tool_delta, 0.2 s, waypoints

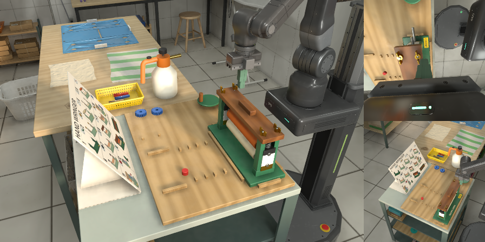R 201 522 976, 0 100 0, 94 0 33, 0. Base. Camera 741, -1 57 82, 100 2 0

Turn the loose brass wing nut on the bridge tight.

R498482500500500500500 B500500500
